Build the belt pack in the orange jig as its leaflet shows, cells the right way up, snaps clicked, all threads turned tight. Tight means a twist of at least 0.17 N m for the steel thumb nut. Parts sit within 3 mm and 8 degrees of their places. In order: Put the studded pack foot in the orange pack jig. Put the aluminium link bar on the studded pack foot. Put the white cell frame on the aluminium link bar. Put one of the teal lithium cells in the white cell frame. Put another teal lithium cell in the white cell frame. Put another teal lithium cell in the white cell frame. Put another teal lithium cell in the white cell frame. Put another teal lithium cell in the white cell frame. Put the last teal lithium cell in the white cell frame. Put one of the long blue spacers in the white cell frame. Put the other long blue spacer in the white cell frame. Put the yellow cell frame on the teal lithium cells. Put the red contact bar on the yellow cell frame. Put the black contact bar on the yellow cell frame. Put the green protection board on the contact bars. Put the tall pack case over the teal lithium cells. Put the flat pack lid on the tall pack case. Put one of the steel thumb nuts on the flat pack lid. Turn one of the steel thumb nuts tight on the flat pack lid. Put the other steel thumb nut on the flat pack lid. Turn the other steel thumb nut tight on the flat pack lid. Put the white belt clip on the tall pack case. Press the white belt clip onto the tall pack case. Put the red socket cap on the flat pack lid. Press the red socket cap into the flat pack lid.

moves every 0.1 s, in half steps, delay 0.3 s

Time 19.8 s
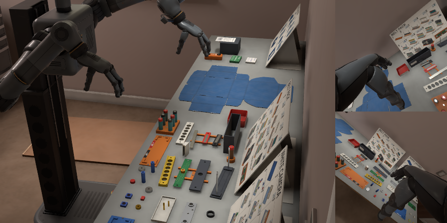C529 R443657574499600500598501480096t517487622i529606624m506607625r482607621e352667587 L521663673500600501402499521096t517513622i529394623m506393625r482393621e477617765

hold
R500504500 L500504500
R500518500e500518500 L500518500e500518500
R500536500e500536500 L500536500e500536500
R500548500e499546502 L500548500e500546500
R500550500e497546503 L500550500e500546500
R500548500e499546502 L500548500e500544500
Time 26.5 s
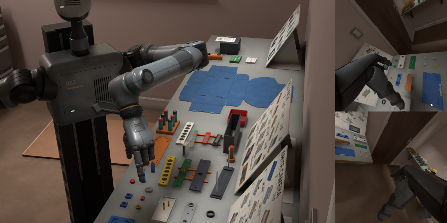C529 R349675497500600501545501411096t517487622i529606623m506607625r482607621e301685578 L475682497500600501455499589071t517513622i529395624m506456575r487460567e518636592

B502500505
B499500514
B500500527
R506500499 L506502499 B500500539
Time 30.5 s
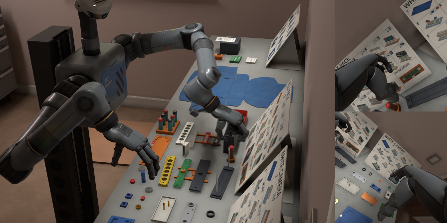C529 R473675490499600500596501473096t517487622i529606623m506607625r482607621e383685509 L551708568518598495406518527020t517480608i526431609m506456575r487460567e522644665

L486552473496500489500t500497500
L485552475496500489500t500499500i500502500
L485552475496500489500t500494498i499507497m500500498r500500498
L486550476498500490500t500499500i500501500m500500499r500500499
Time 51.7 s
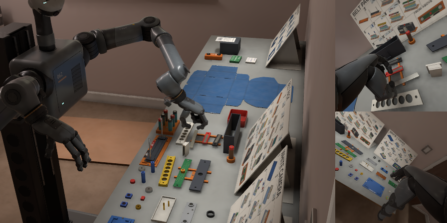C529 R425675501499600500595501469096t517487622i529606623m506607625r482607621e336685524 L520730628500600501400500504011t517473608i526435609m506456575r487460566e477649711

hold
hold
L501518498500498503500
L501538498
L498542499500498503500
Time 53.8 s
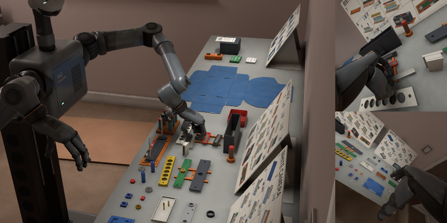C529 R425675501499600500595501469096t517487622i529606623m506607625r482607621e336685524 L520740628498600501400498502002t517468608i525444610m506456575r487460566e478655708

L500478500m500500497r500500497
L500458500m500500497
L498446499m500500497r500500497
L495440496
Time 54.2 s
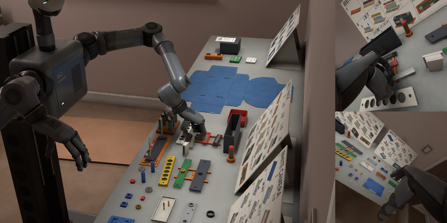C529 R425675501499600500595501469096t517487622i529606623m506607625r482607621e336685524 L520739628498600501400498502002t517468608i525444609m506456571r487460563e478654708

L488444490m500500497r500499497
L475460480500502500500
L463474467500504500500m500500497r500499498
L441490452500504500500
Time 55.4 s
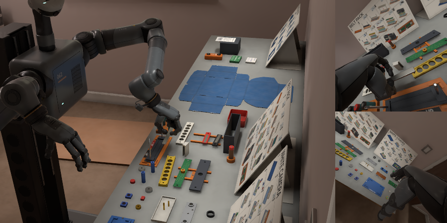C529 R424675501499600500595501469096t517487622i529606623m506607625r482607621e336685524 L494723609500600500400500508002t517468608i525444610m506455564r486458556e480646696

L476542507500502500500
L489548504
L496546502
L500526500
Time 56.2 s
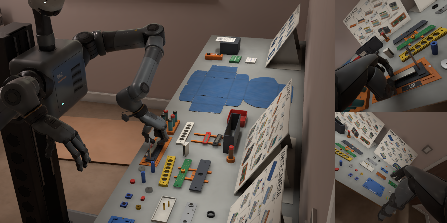C529 R425675501499600500595501469096t517487622i529606623m506607625r482607621e336685524 L483735611500600500401500511002t517468608i525444610m506455564r486458556e481652692

L503512503499498502500
L504522501
L503524500
L501516498
L500508500
hold
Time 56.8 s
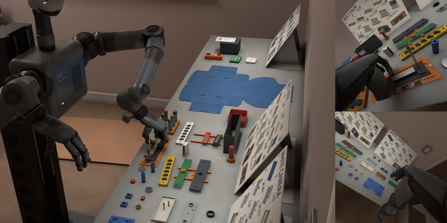C529 R425675501499600500595501469096t517487622i529606623m506607625r482607621e336685524 L483737611500600500400500510002t517468608i525444610m506455564r486458556e481653692

L499502502
hold
hold
L500492500
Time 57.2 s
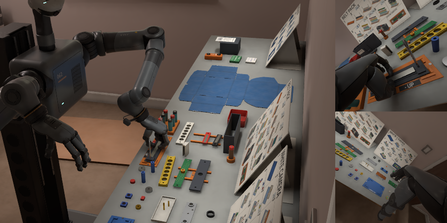C529 R424675501499600500595501469096t517487622i529606623m506607625r482607621e336685524 L483739611500600500400500510002t517468608i525444610m506455564r486458556e481654692

L500482500
L500484500
hold
hold
hold
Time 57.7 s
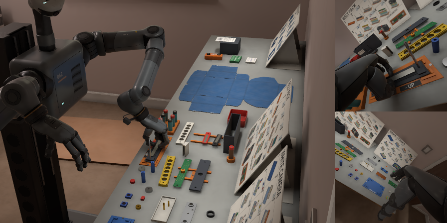C529 R425675501499600500595501469096t517487622i529606623m506607625r482607621e336685524 L483738611500600500400500510002t517468608i525444610m506455564r486458556e481653692

hold
L501500498500500503500
L501502498501500506500
L500504500501500506500
L500508500
L502512501
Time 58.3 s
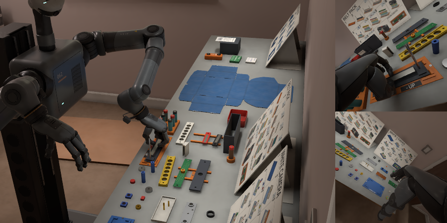C529 R425675501499600500595501469096t517487622i529606623m506607625r482607621e336685524 L483737611499600500400499510002t517468608i525444610m506455564r486458556e481653693

L500512500
L500508500
L499506502
hold
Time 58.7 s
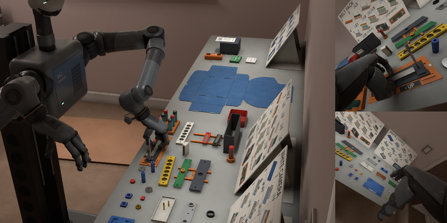C529 R425675501499600500595501469096t517487622i529606623m506607625r482607621e336685524 L483739611496600500401496510002t517468608i525444610m506455564r486458556e481654693

hold
hold
L500488500
L500478500
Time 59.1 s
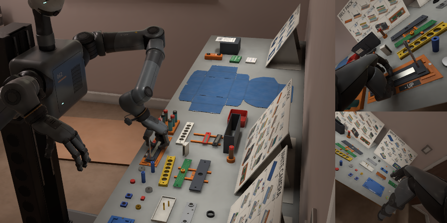C529 R424675501499600500595501469096t517487622i529606623m506607625r482607621e336685524 L483739611496600500401496510002t516469608i525445610m506455564r486458556e481654693

L500480500
hold
hold
hold
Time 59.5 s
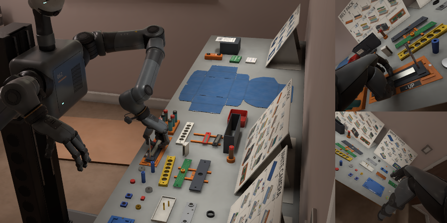C529 R425675501499600500595501469096t517487622i529606623m506607625r482607621e336685524 L483737611496600500401496510002t516469608i525444610m506455564r486458556e481653693

hold
L500502500502498504500
L500504500505498507500
L501506498505498507500
L501510498502498504500
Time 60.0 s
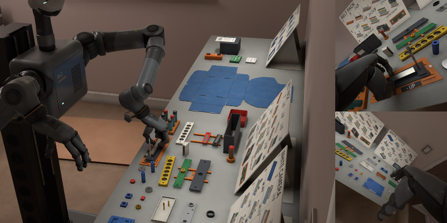C529 R425675501499600500595501469096t517487622i529606623m506607625r482607621e336685524 L483736611496600500401496510002t516469608i525444610m506455564r486458556e481653693

L500512500
L499514502
hold
hold
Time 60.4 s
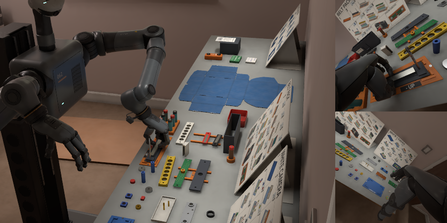C529 R425675501499600500595501469096t517487622i529606623m506607625r482607621e336685524 L483737611493600503401492508002t516469608i525444610m506455564r486458556e481654692

hold
hold
hold
Lt501496499i500503498
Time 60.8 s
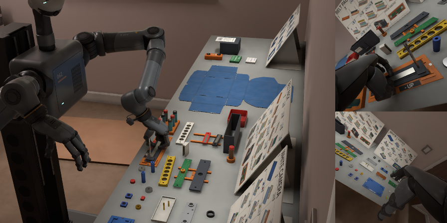C529 R425675501499600500595501469096t517487622i529606623m506607625r482607621e336685524 L483739611492600503401492508002t516469608i525445610m506455564r486458556e481655692

L500500500t500501500i500501500
Li500499500
Lt500502500i500498500
Lt500503500i500496500
Lt500504500i500496500
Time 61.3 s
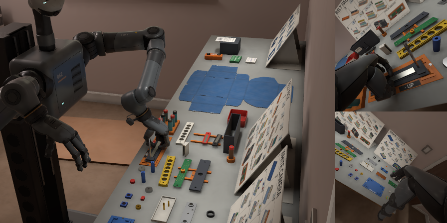C529 R425675501499600500595501469096t517487622i529606623m506607625r482607621e336685524 L483739611492600503401492508003t516469608i525445609m506455564r486458556e481655692

Lt500506500i501490500m500501504r500501504
L500496500t501503500i501492500m500500506r500502506
L500482500t501500500m500500506r500502507
L500466500m500500506r500501506
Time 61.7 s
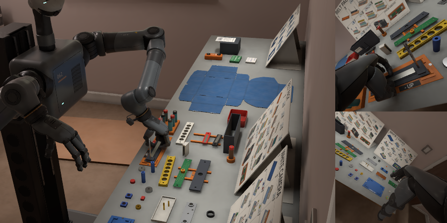C529 R425675501499600500595501469096t517487622i529606623m506607625r482607621e336685524 L483739611492600503401492508007t516472608i525442609m506455564r486458556e481655692

L500458500m500501505r500500504
L500460500
L500482500m500500502r500500501
L500506500r500500501
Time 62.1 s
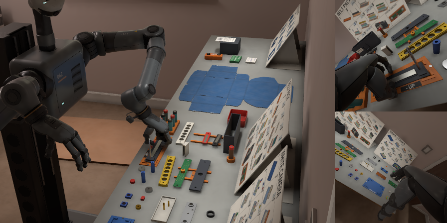C529 R425675501499600500595501469096t517487622i529606623m506607625r482607621e336685524 L483736611492600503401492508013t517474608i526434609m506456571r487460564e481653693

hold
hold
hold
L499500502
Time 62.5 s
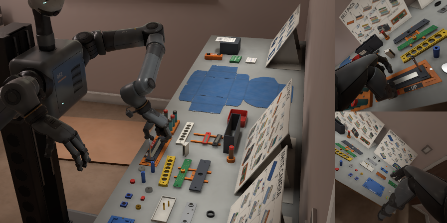C529 R424675501499600500595501469096t517487622i529606623m506607625r482607621e336685524 L483732611492600503401492508012t517474608i526434609m506456574r487460566e481651693

hold
Lt500503503i500496505m500500504
Lt499513512i501484514m500495523
Lt500525516i502470515m500471544
Lt501529511i503470508m500446543
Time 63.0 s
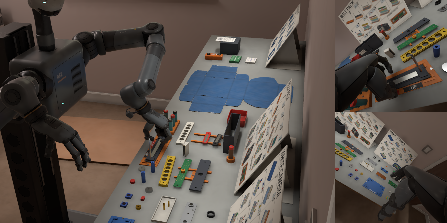C529 R425675501499600500595501469096t517487622i529606623m506607625r482607621e336685524 L483732611492600503401492508012t517474608i526434609m506456574r487460567e481651693

Lt501527502i502478499m500448525
Li501490498m500463506
Lm500483500
hold
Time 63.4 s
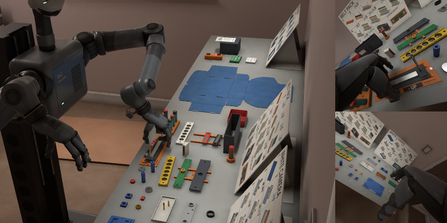C529 R425675501499600500595501469096t517487622i529606623m506607625r482607621e336685524 L483732611492600503401492508063t517497624i528404626m506431618r487460567e481651693

hold
L503482500t500491502i499506501m500502500
L509464502500502500500t500485502i499512501m500508500
L518458507500504500500t500483502i499514501m500511500
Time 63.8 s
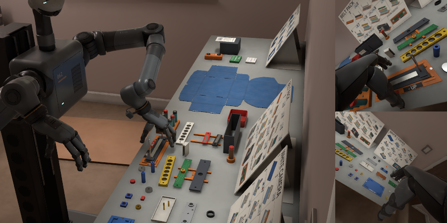C529 R425675501499600500595501469096t517487622i529606623m506607625r482607621e336685524 L483732611492600503401492508096t517513622i529394623m506394625r487460567e481651693

L530462511500506497500t500487500i499512500m500512500
L544474518498508496500t500489500i499512500m500512500
L559486523498510496500t499488500i499511500m500512500
L571494530498512496500i499511500m500512500
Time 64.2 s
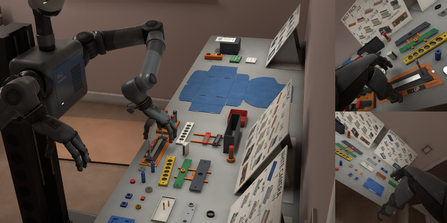C529 R425675501499600500595501469096t517487622i529606623m506607625r482607621e336685524 L485726611492600503401492509080t517499624i528406625m506400625r487460567e480648696

L577498535498514496500i500505500m500512500
L568500540497514495500t500497500i500504500m500505500
L550500543497512495500t500502500i500501500
L532500549498510496500t501497499i500503499m500501499r500500499
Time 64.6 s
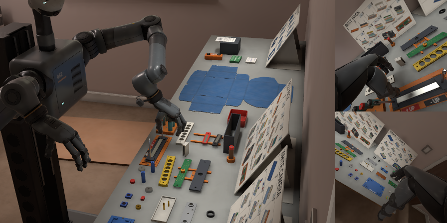C529 R425675501499600500595501469096t517487622i529606623m506607625r482607621e336685524 L497723616495600502401495516052t517486624i527420625m506415625r487460567e478646705

L520502555500508497500t500499500i500501500m500503500r500500501
L511510550500506497500t500497500i500502500m500502500r500500499
L505522538500506497500t500500501i500499500r500500501
L502530523t500501500m500501500
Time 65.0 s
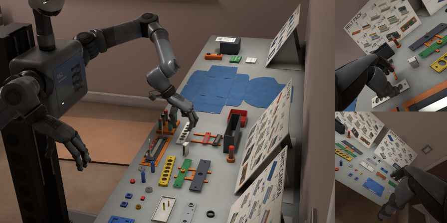C529 R425675501499600500595501469096t517487622i529606623m506607625r482607621e336685524 L509723625498600501403498526045t517484624i526424625m506421625r487460566e475645716

L500532510t500501500i500499500
L500520503
hold
hold
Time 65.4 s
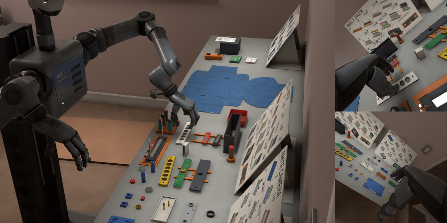C529 R425675501499600500595501469096t517487622i529606623m506607625r482607621e336685524 L510726633500600501404500530042t517482624i526424624m506423625r487460567e471646723

L500500500
hold
hold
L500512500
L500524500
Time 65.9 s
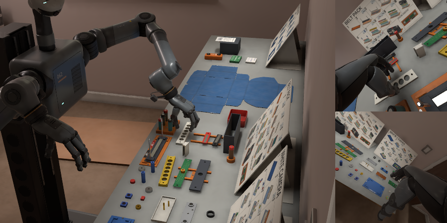C529 R425675501499600500595501469096t517487622i529606623m506607625r482607621e336685524 L510729634500600501404500529043t517483624i526424625m506424625r487460567e471647723

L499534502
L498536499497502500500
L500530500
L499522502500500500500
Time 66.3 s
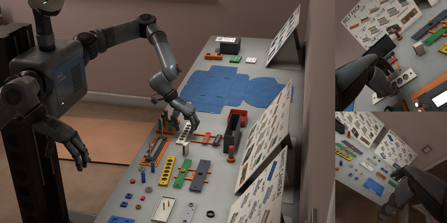C529 R424675501499600500595501469096t517487622i529606623m506607625r482607621e336685524 L511733634500600501404500529043t517483624i526424625m506424625r487460567e472649722

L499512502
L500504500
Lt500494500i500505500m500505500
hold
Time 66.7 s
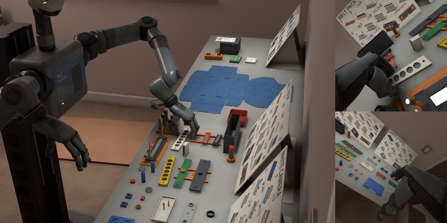C529 R425675501499600500595501469096t517487622i529606623m506607625r482607621e336685524 L510738634500600500405500530043t516483624i526424625m506424625r487460567e473652721

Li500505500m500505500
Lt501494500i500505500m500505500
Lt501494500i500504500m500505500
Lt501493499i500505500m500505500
